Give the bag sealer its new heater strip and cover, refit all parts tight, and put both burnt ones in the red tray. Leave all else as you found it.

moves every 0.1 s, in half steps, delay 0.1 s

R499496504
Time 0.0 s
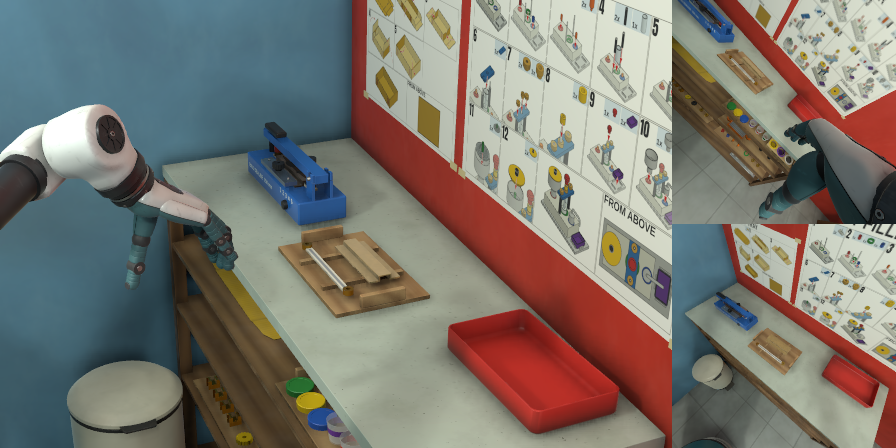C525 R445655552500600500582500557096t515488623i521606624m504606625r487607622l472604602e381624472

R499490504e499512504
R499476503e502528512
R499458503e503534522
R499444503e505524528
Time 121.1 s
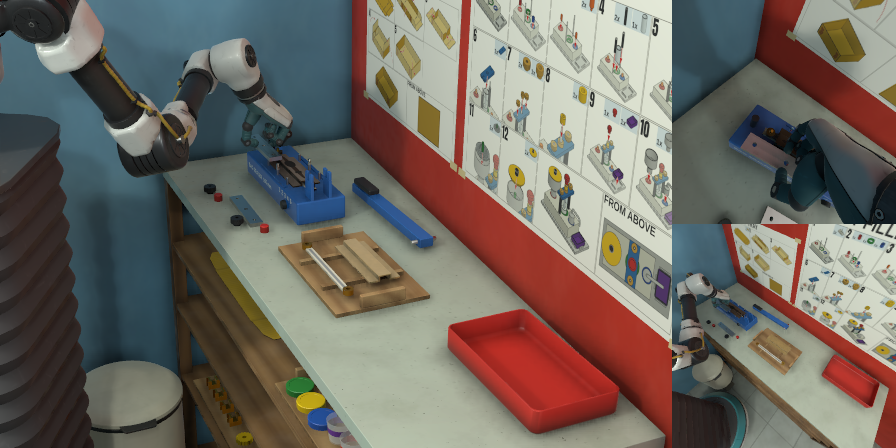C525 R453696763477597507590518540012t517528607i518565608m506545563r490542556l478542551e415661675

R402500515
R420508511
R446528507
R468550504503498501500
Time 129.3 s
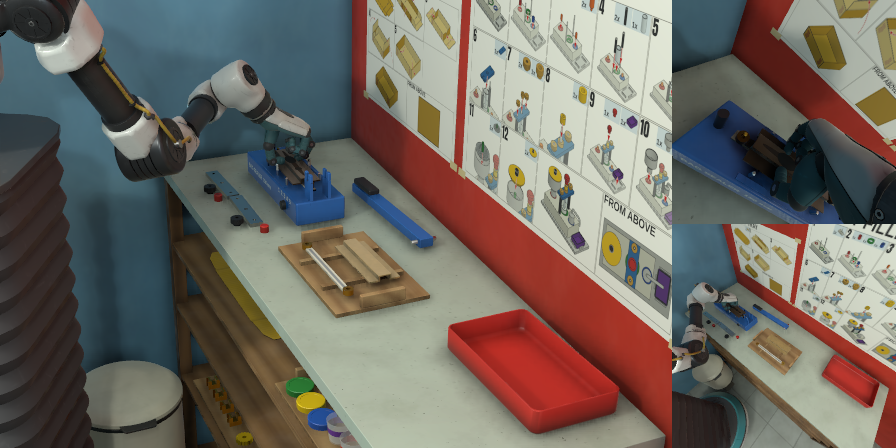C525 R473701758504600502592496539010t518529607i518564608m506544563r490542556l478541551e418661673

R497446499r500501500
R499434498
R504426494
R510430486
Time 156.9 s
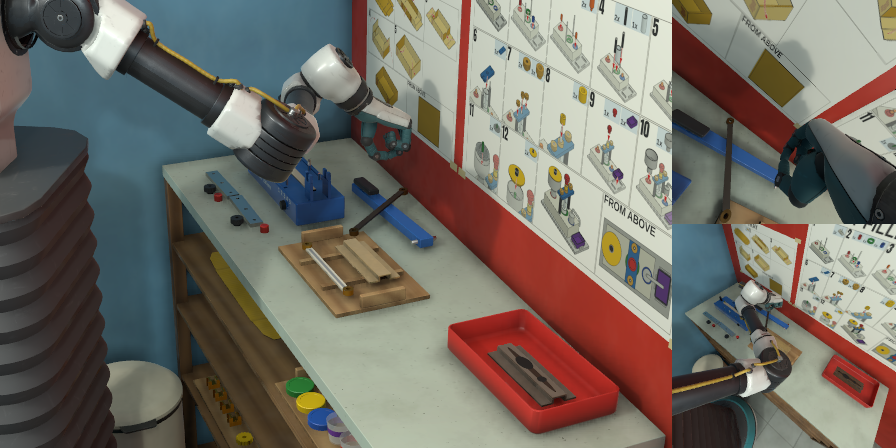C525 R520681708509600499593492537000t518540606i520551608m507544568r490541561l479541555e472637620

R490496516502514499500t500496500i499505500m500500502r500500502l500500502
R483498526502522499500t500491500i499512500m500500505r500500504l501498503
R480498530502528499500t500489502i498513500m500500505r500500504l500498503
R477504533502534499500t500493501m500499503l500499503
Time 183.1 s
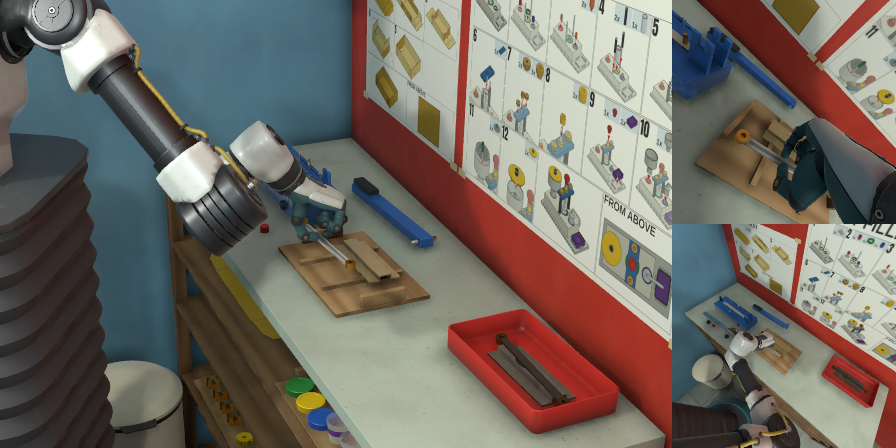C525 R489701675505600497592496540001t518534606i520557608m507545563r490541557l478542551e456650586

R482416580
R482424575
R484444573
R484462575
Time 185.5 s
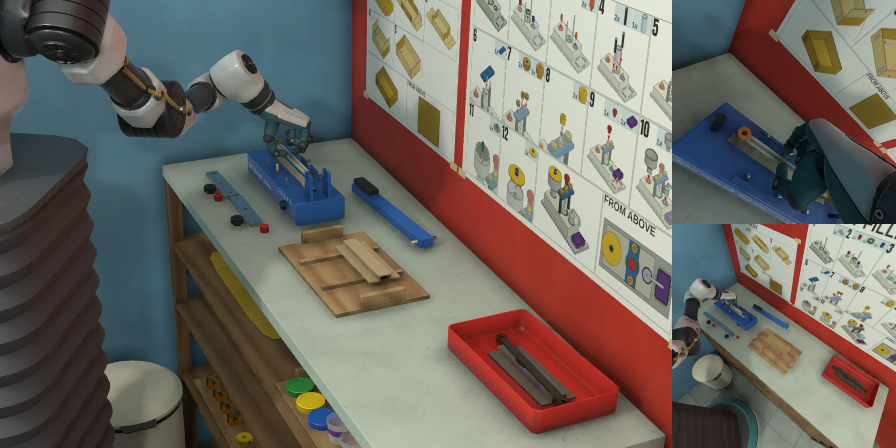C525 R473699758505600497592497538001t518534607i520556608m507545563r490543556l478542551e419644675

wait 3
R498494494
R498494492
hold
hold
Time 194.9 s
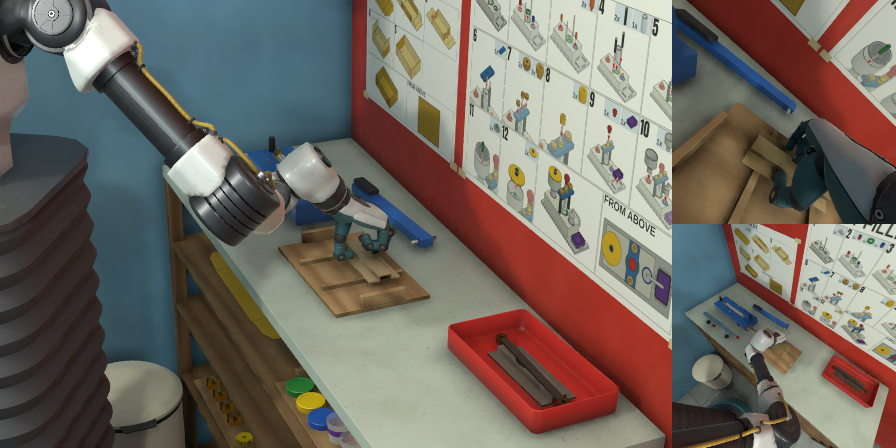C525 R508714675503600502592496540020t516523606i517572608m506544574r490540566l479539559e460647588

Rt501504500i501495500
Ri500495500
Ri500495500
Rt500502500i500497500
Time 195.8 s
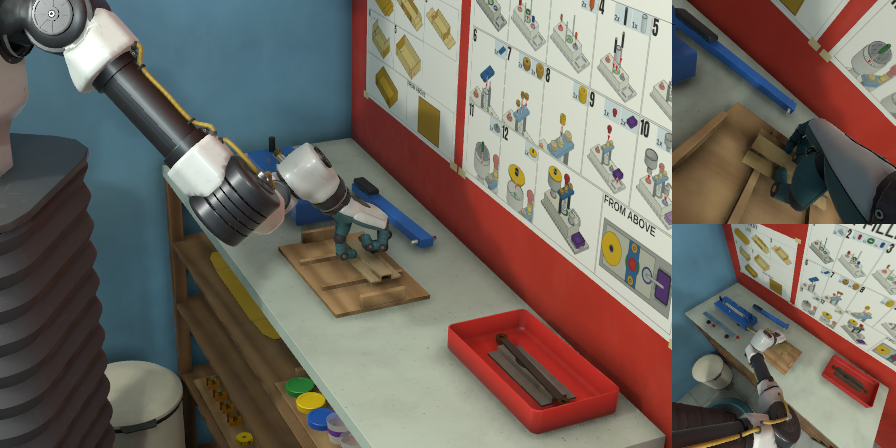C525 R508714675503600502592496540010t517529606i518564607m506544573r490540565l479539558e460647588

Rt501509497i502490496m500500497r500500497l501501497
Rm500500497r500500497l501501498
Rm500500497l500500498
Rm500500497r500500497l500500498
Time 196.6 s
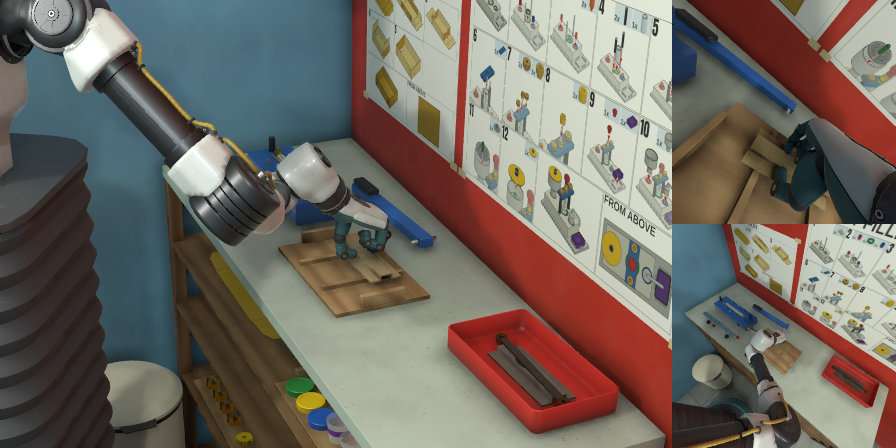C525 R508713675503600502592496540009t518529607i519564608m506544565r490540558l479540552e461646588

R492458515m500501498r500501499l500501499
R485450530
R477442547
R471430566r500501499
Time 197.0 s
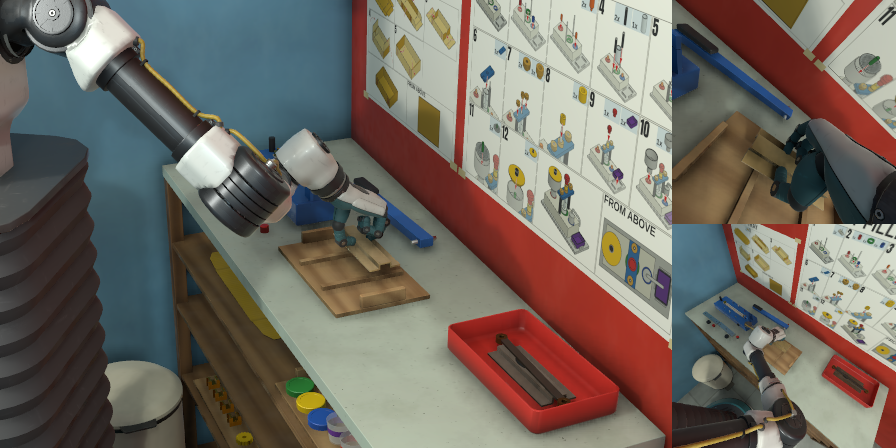C525 R506706678503600502592496540010t518529607i519564608m506545563r490541557l478541551e463644590

R466424578
R464422583
R465428579
R465446574
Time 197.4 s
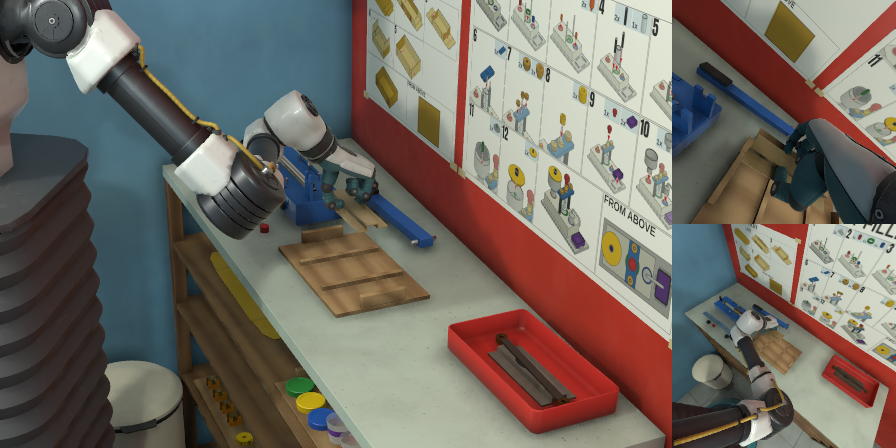C525 R500692692503600502592496540010t518529607i519564608m506545563r490542556l478541551e458653604

R466466576
R461484588499502498500
R457492600
R450496611
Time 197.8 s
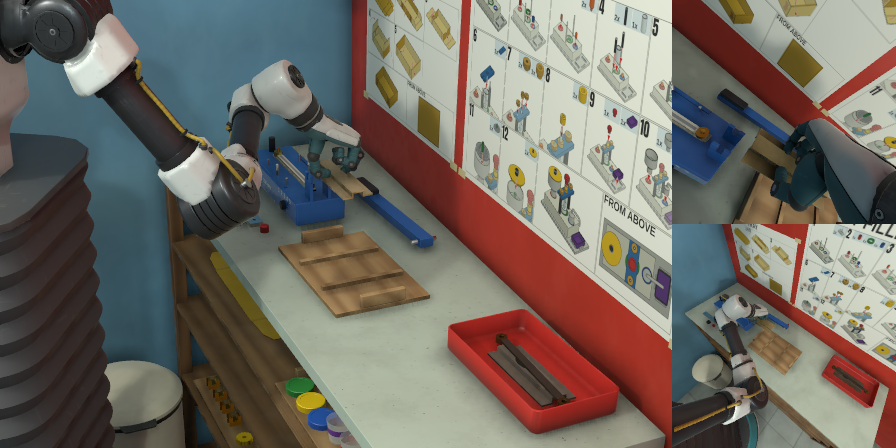C525 R494687707503600501592496539010t518529607i519564608m506545563r490542556l478541551e445662626

R449498615500500500500
R447498616
R449496615
R447496616
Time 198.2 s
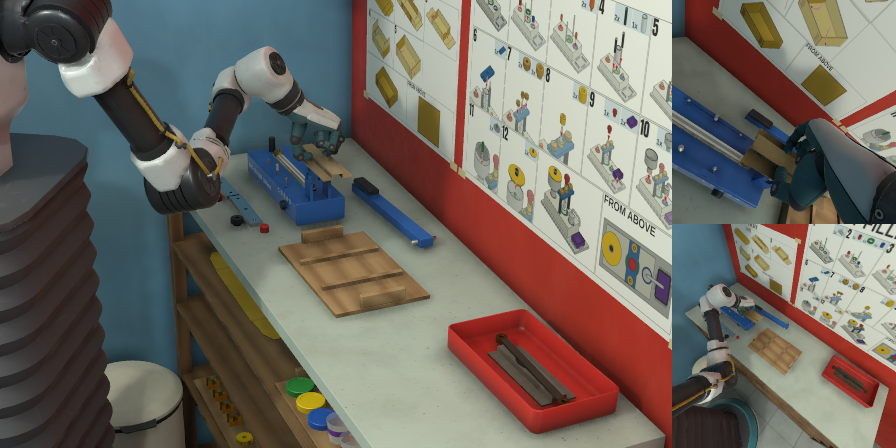C525 R485687729503600501592497539010t518529607i519564608m506545563r490542556l478541551e430661650

R449496615
R452498604
R458498591
R467512567
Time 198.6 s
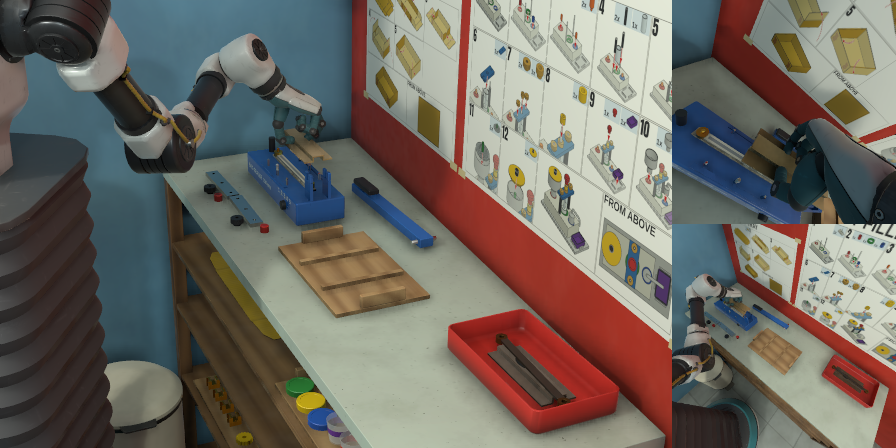C525 R476687750503600501592497539010t518529607i519564608m506545563r490542556l478541551e421651668

R480534542
R487550519
R496550506
R498534501
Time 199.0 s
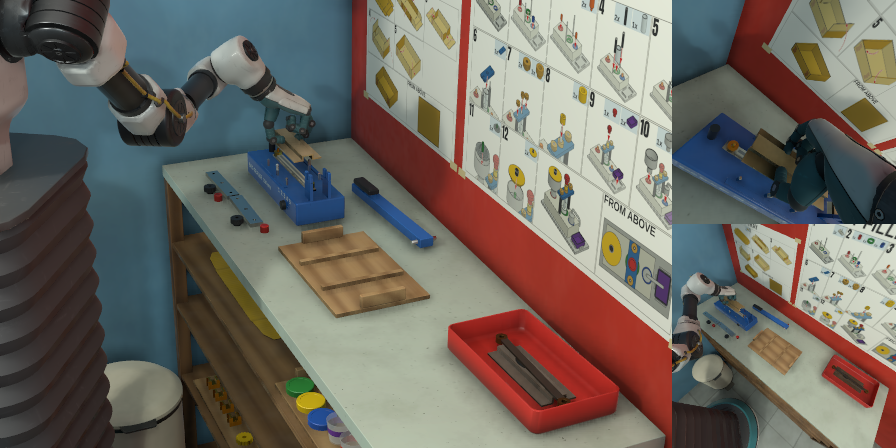C525 R473694758503600501592497539010t518529607i519564608m506545563r490542556l478541551e419647672

hold
R497502497
hold
hold
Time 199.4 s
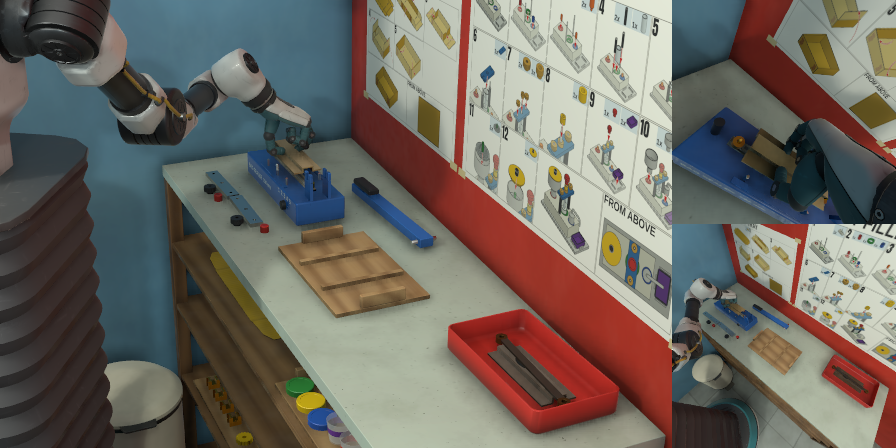C525 R473697758503600501592496539010t518529607i519564608m506545563r490542556l478541551e419647672

hold
hold
R499494496
hold
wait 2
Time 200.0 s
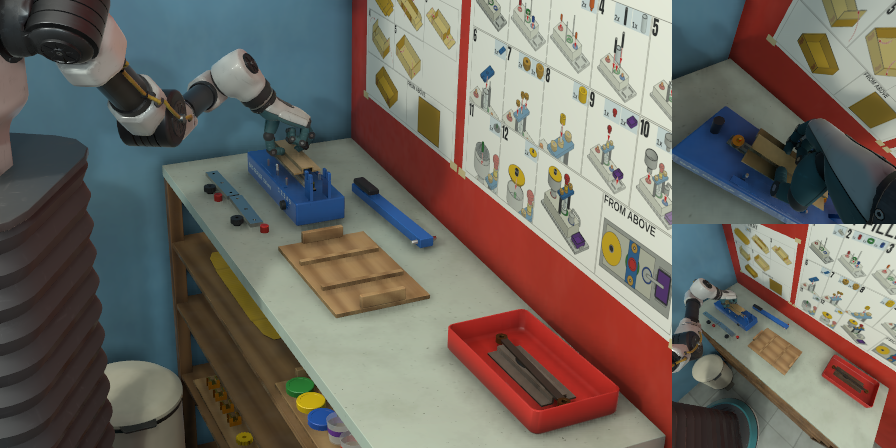C525 R473697758503600501592496539010t518529607i519564608m506545563r490542556l478541551e419647672

R499498498497502499500
R499500498496504499500
R497502499494504500500t502509495i501490496r500501499
R497502497494504500500
R497502497
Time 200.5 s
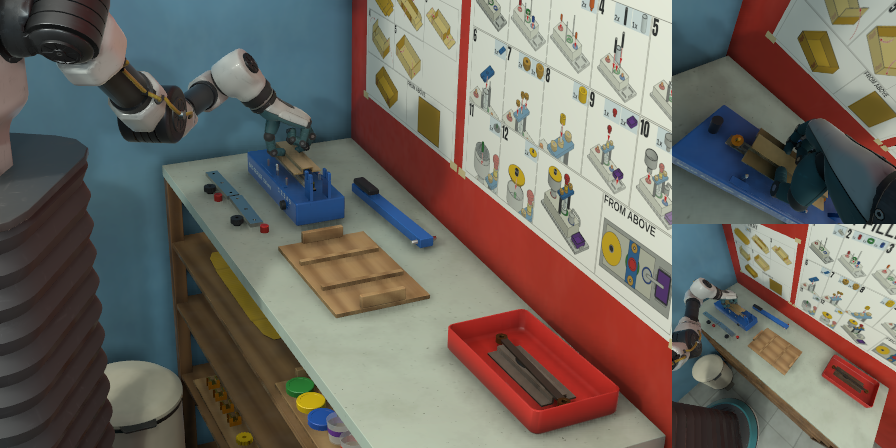C525 R473698758503600498593498537010t519529607i518564608m506545563r490543556l478541551e419645674

R497502497
R497508499
R497512499
R497514499
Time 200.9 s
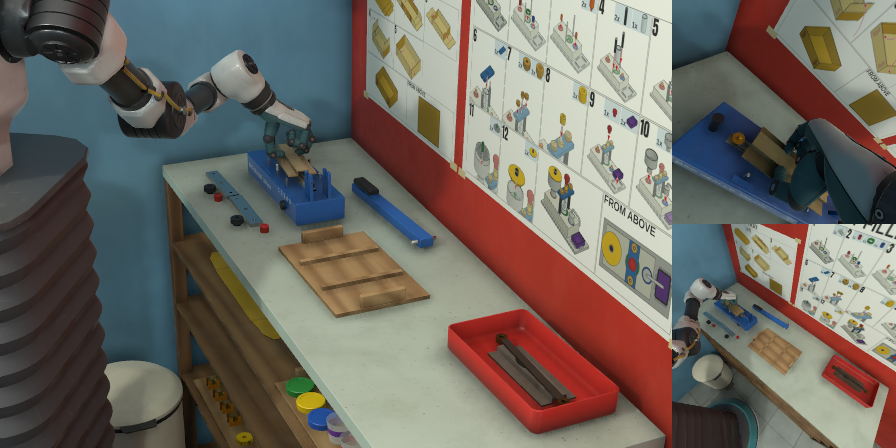C525 R473700758504600497593498537010t520529607i518564608m506545563r490543556l478541551e419644675

R497514499
R497516499
R497520497
R498522494t499509496
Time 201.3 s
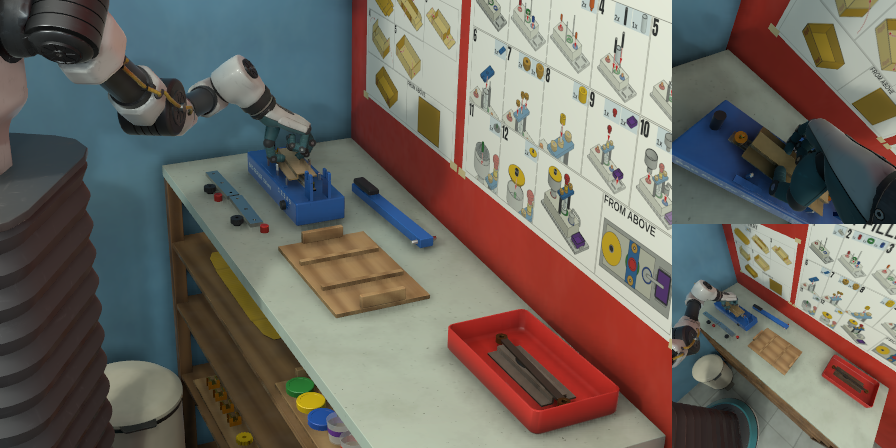C525 R473702758504600498593497537010t520529606i518564608m506545563r490543556l478541551e419643676

hold
hold
R496512495
R496502495
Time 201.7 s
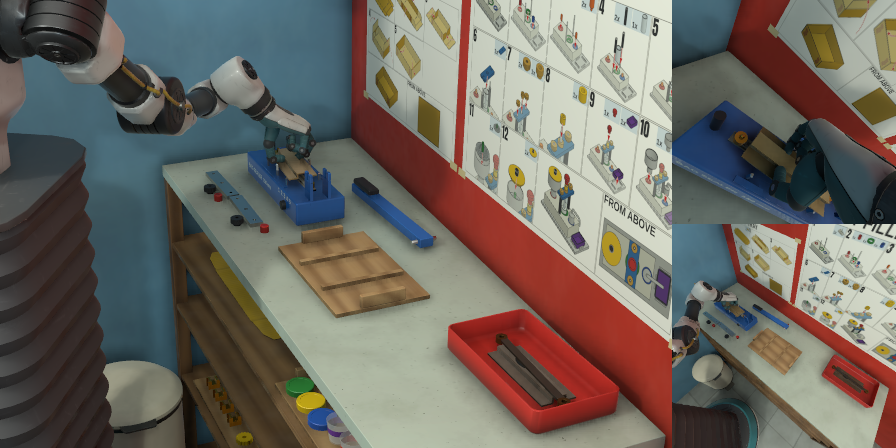C525 R473702758505600499593496537010t520529606i518563607m506545563r490543556l478541551e419643675

R496492495
R496484495
R496476495
R497470497
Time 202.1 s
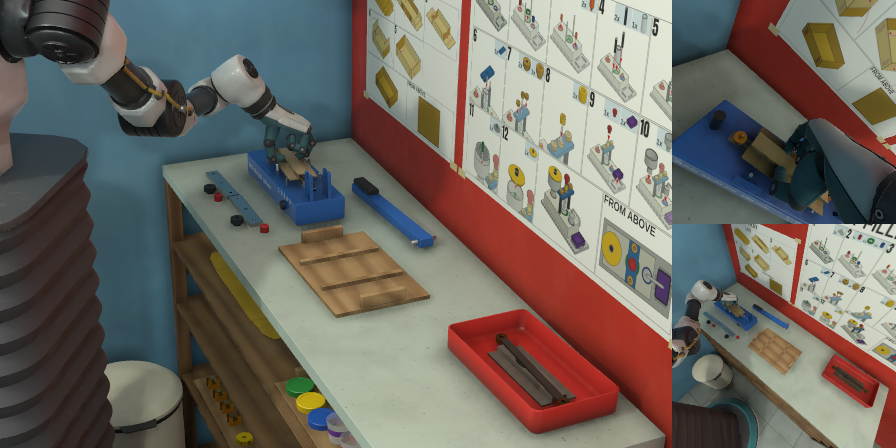C525 R473701758504600497593498537010t519529607i518563608m506545563r490543556l478541551e419644675

R497476497
R497484499
Rt500508496i502490495
hold
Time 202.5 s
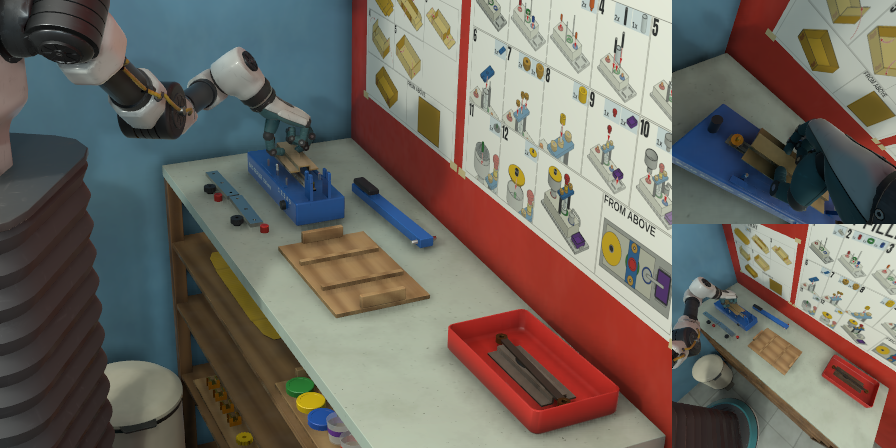C525 R473697758504600497593498537010t519529607i518563608m506545563r490543556l478541551e419644675

hold
hold
R497498497503498501500
R496500495
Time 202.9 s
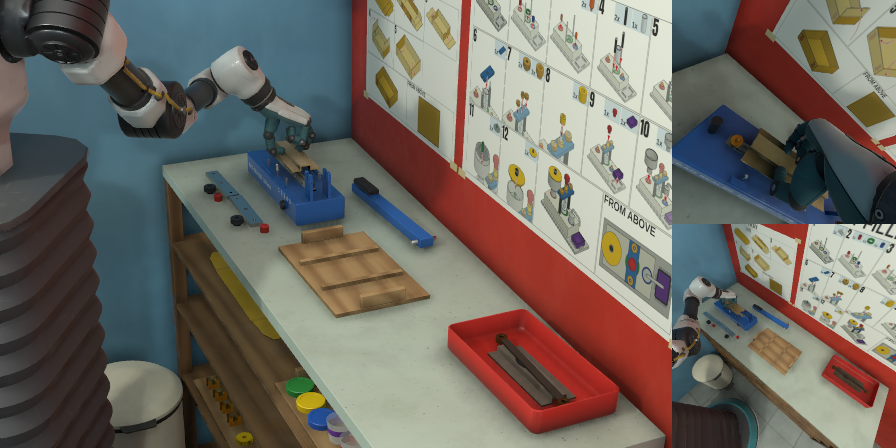C525 R473697758504600497593498537010t519529607i519563608m506545563r490543556l478541551e419644674

R498502494503496501500
R499500496503496501500
R499502498
R497502499
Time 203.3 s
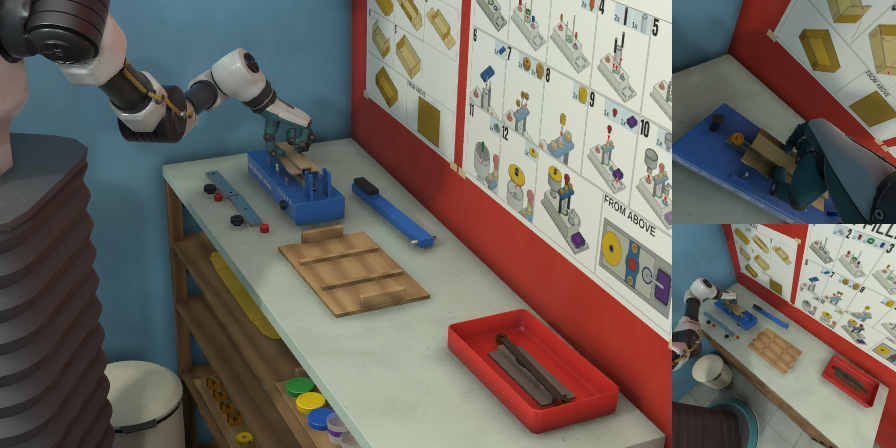C525 R473698757502600499592498539010t519529607i519563608m506545563r490543556l478541551e420646673

R497508499
R497512499
R497516497
R497514499
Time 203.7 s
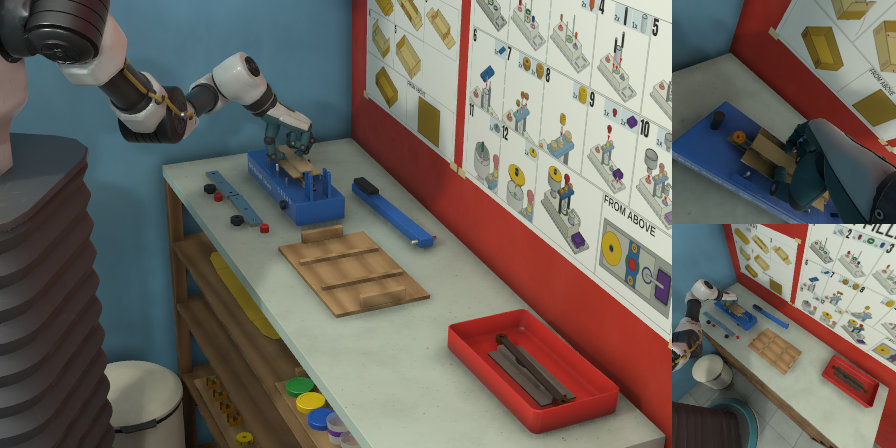C525 R473701757502600499592498539010t519529607i519563608m506545563r490543556l478541551e420646673

R497516499
R497514499
R497508497
hold
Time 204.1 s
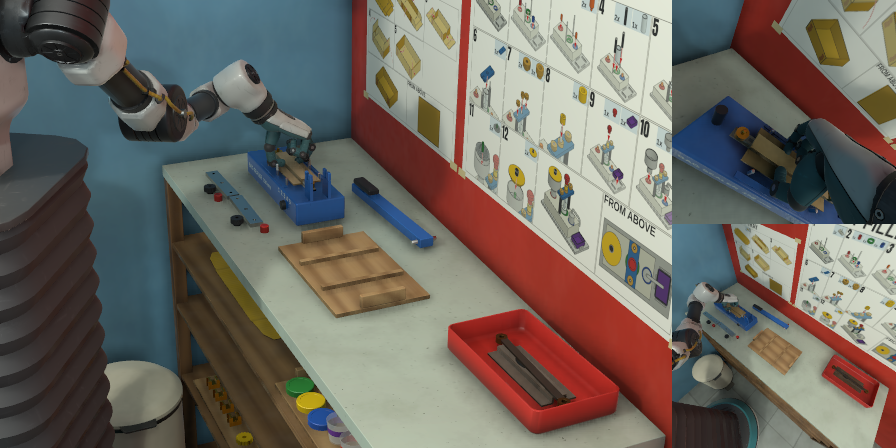C525 R473704757502600499592498539010t519529607i519563608m506545563r490543556l478541551e420645674

hold
hold
Rt500504498i500494497
Rt500499500i500499500
Rt500498500i500502500
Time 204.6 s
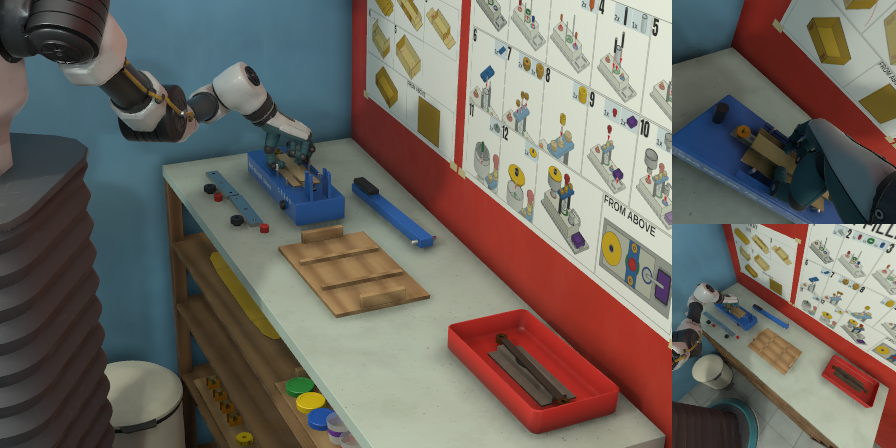C525 R473705757502600499592498539010t519529607i518563608m506545563r490543556l478541551e420645673

Rt499496500i500504500
Rt499491500i499511499m500499503r500499502l500499502
Rt499492500i499509499m500500506r500497503l501497503
Rt499496499i499505499m500500506r500498506l500498505
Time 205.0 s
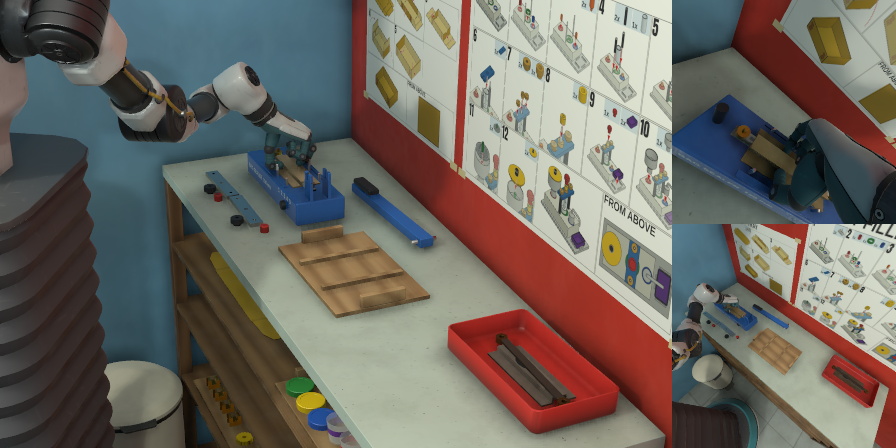C525 R473704757502600499592498539021t518522607i518571608m506544565r490542557l478541552e420645673

Rm500500506r500499504l500499503
Rt499501500m500500503l500500502
R499498498i499500500m500500503r500500502l501500502
Rm500500504
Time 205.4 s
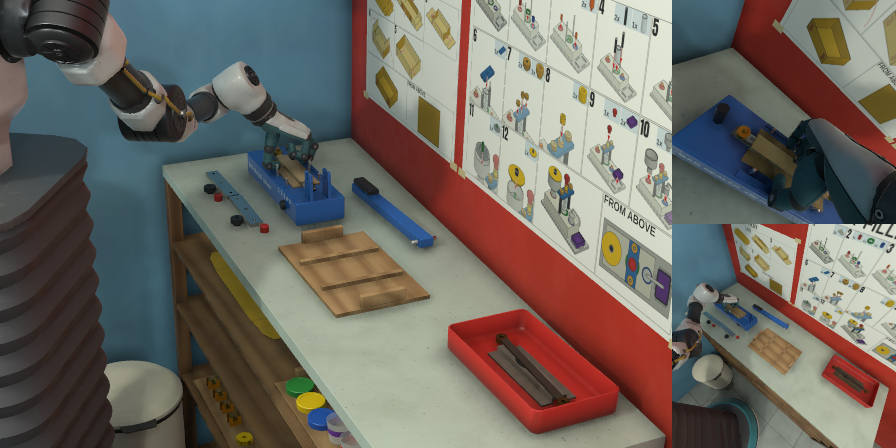C525 R473704757502600499592498539024t516520607i517574607m506544571r490540562l479539556e419645673

Rm500500505r500500502l500500502
Rm500501505r500500502l500500502
R499494498r500500502
R499476496r500500502
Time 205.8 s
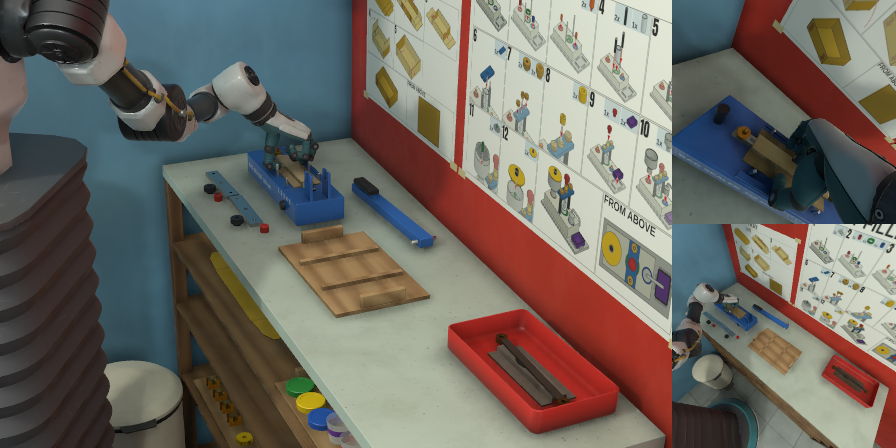C525 R473704758503600499592498539023t516520607i516574607m506544576r490540565l479539559e420645674

R499456496
R497442499m500500499
R496442499m500499498
R496460499
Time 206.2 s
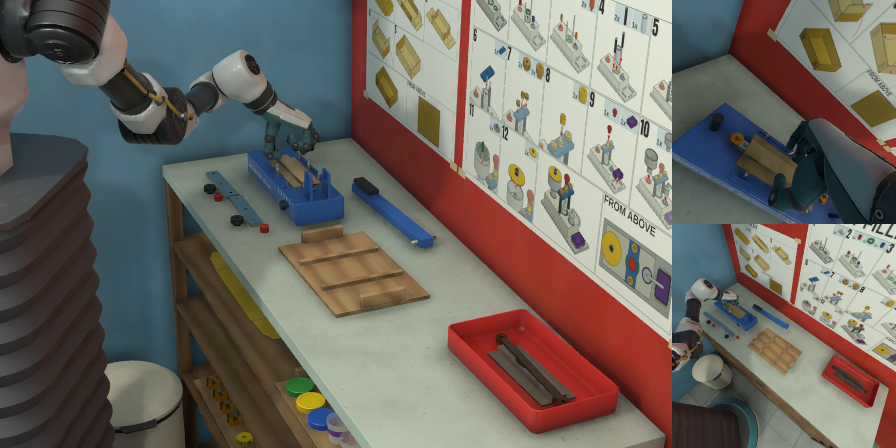C525 R473696757502600499592498539024t516520607i516574607m506544576r490540566l479539559e420646673

Rm500500498
Rm500500499
hold
hold
B503503501
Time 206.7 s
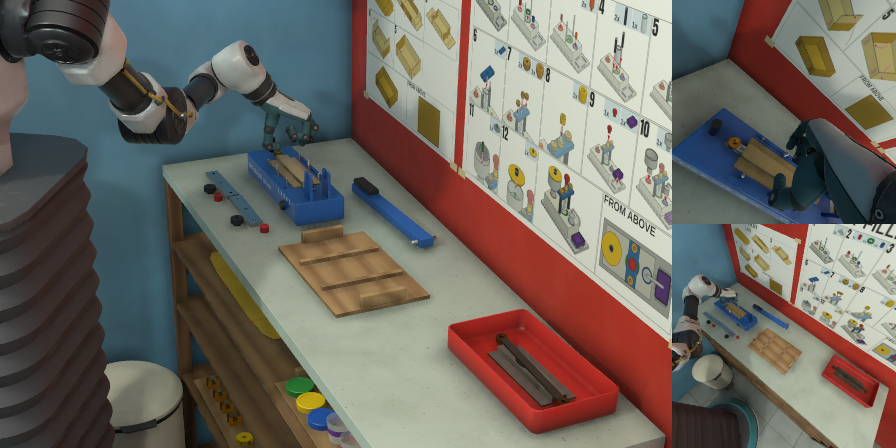C525 R473694758502600499592498539023t516520607i516574607m506543574r490540566l479539559e420646673

B511510504
B521520508
B530529512
B535534513
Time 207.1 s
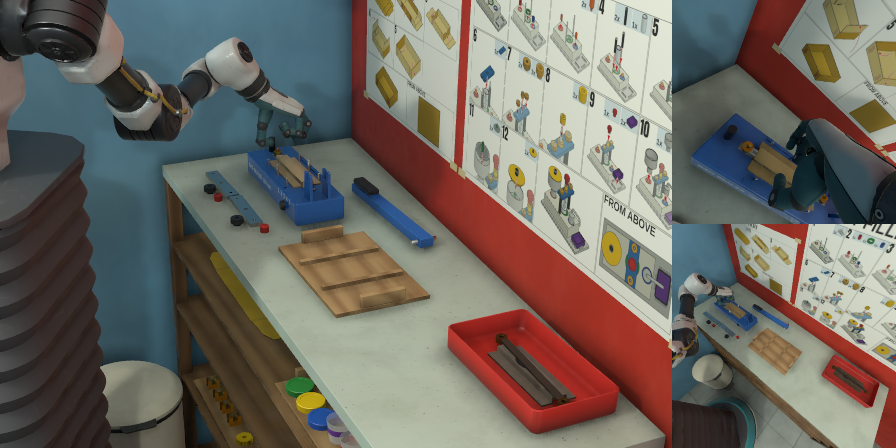C525 R465694767502600500591498541023t516520607i516574607m506543574r490540566l479539559e412646682

B535534513
B530529511
R506496492 B520519508
hold
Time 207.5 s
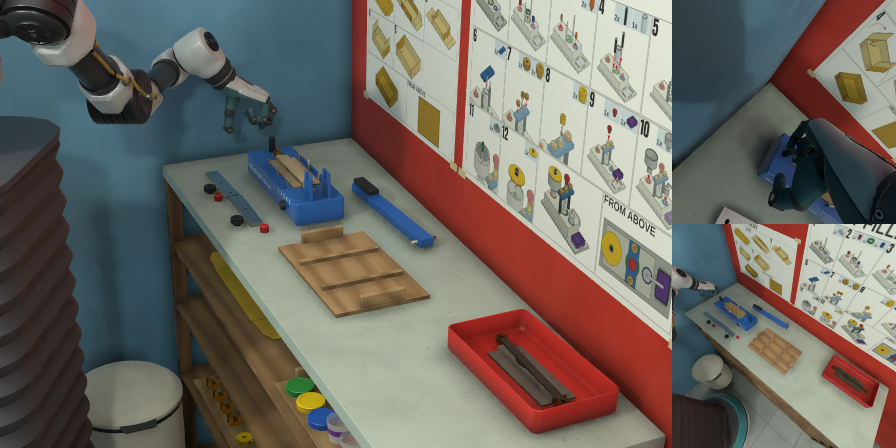C525 R449694787503600498590498544023t516520607i516574607m506543574r490540566l479539559e401646698

hold
hold
hold
hold
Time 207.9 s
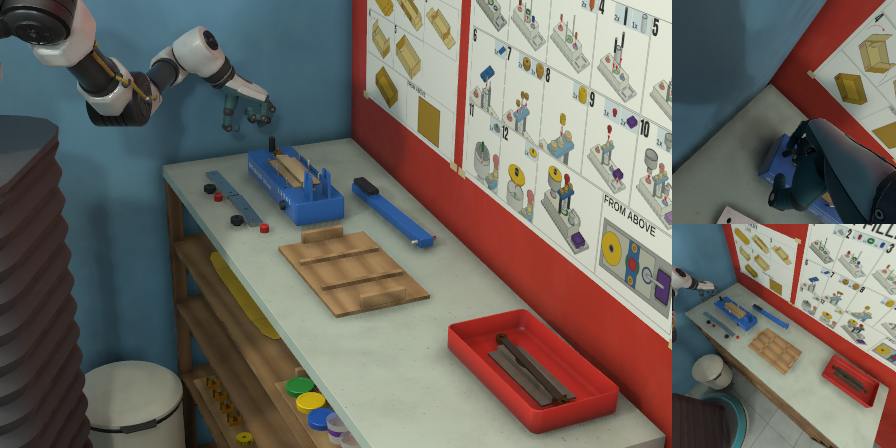C525 R451694784502600499590498544023t516520607i516574607m506543574r490540566l479539559e401647697

hold
hold
hold
hold
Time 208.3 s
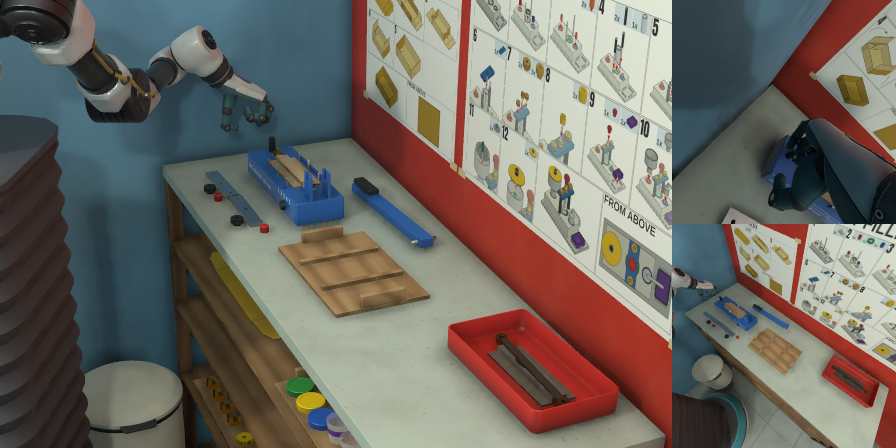C525 R449694786502600499590498544023t516520607i516574607m506543574r490540566l479539559e401646698

hold
hold
R494496496
R484496482501500504500
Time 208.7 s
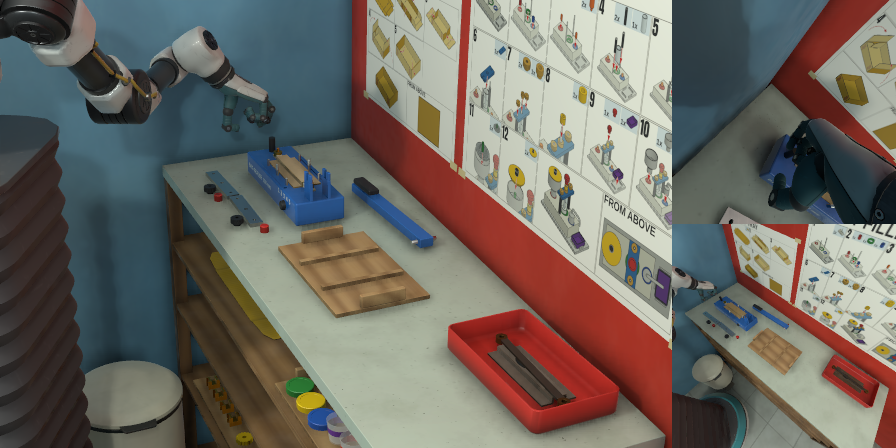C525 R450694785502600499590498544023t516520607i516574607m506543574r490540566l479539559e401646698

R473498462503500510500
R464500447506500513500
R459506440507500515500
R460522441507502517500
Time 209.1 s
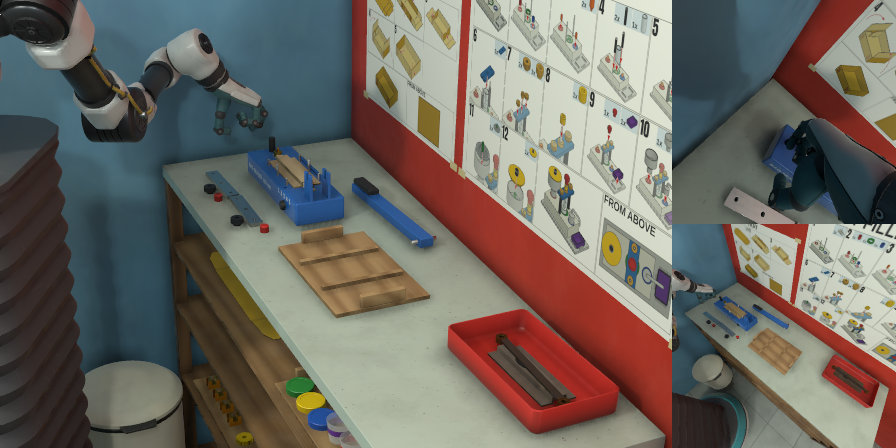C525 R444695777496600502590503544023t516520607i516574607m506543574r490540566l479539559e399655689

R466540448506502517500
R471556455506502517500
R474562460505500515500
R479558469504500513500
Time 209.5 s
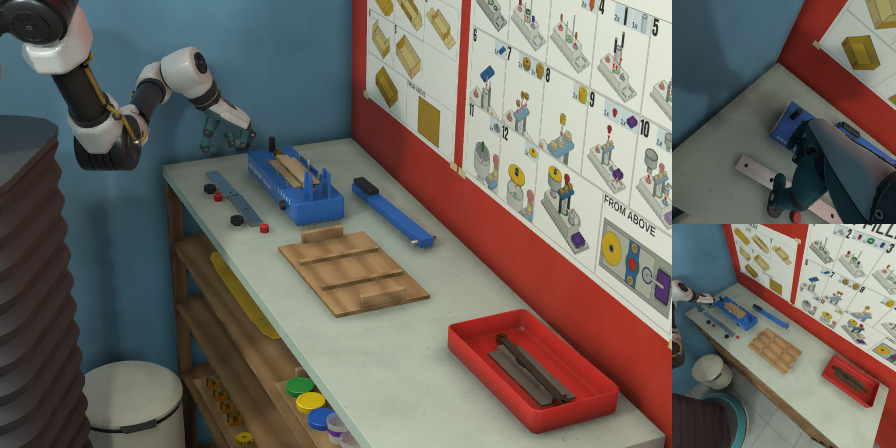C525 R438704769485599506590511543023t516520607i516574607m506543574r490540566l479539559e398663678

R487548479
R493528492
hold
hold
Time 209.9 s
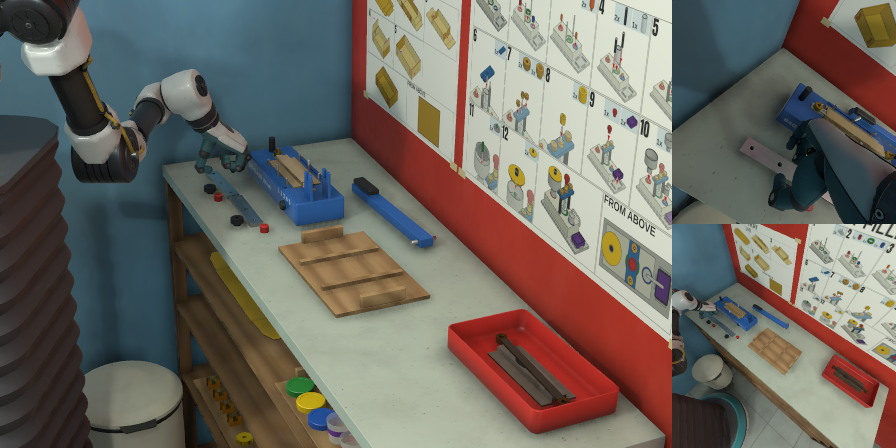C525 R436711766481598507589514543023t516520607i516574607m506543574r490540566l479539559e398664675

hold
hold
R499508496503500501500
R499520496
R499530496
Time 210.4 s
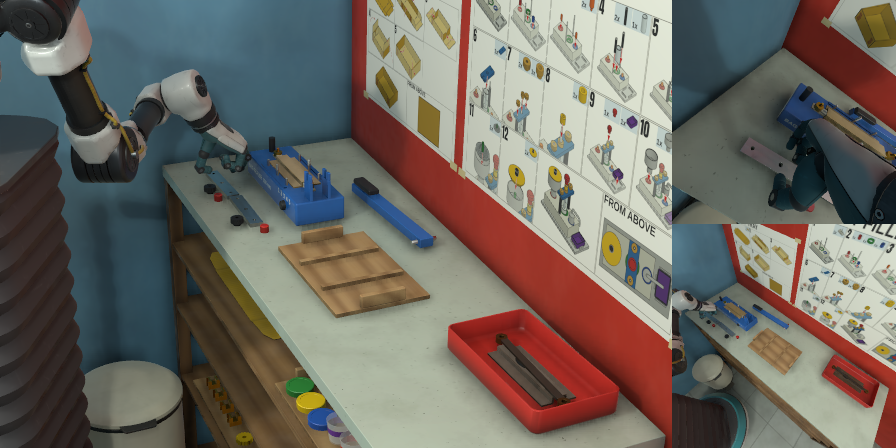C525 R436712766481598508589514543023t516520607i516574607m506543574r490540566l479539559e398665674

R499528498
R499518498
hold
hold
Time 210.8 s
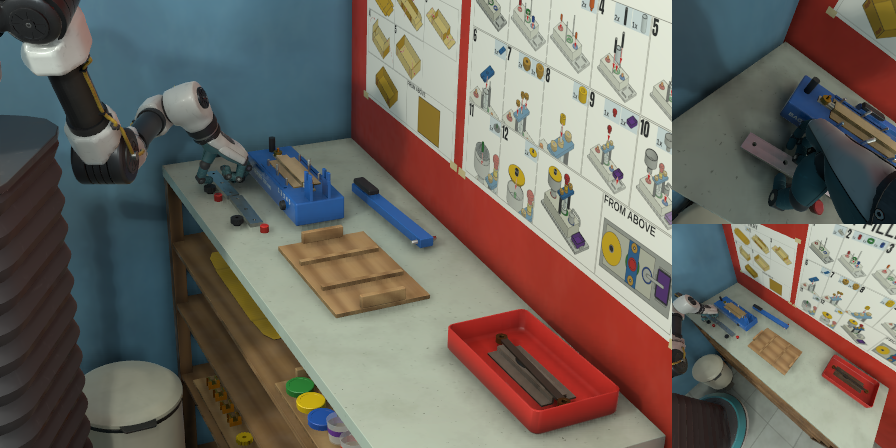C525 R436717766481598508589514543023t516520607i516574607m506543574r490540566l479539559e398665674

R497496499
hold
Rt501505500i501495501
hold
Ri501495500
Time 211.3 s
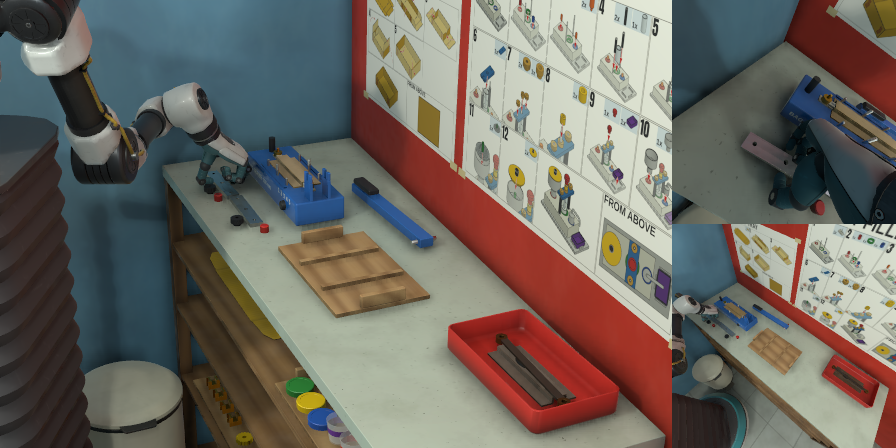C525 R436717766481598508589514543018t517524607i517570608m506543574r490540566l479539559e398665674

Rt500502500i500494500
Ri500495500
Rt500502500i500495500
Rt500503500i501494500
